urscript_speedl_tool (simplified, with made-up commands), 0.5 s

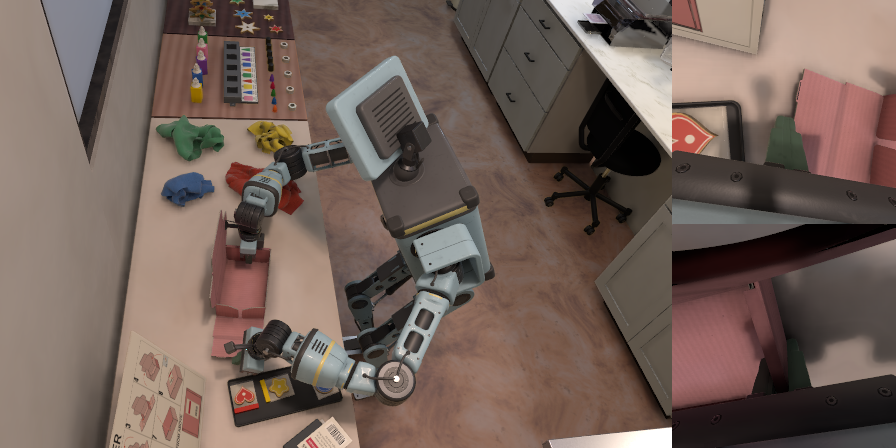R -96 1368 1014, 0 100 0, -1 0 100, 9. L -90 1355 654, -46 88 12, -1 -14 99, 0. Base. Camera 1382, 10 75 65, 99 -13 0

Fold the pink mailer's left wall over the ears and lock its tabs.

right: speedl(in_tool([0.000, 0.000, 0.000, 0.00, 0.00, 0.00]), a=5)
right: rq_move(240)
left: speedl(in_tool([0.047, 0.079, -0.086, -0.65, 0.03, -0.39]), a=5)
left: rq_move(255)
set_base([0.000, 0.000, 0.000])
